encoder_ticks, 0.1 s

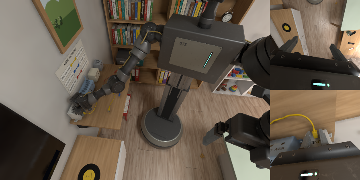R joints 37 17 38 44 50 -71 -18, 494 -628 46, 4 -11 -99, 95 30 0, 28. L joints 137 -6 -143 54 -84 69 129, 590 143 636, 0 0 -100, 0 100 0, 110. Torso joints 928. Base. Camera 754 -44 969, -56 -26 -79, -42 91 0
2473,2246,2482,2550,2616,1235,1848,28,3609,1983,423,2658,1093,2835,3511,110,928,0,0,2048

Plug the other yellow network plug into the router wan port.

2457,2248,2436,2601,2674,1172,1808,28,3609,1986,427,2660,1092,2832,3512,110,928,0,0,2048
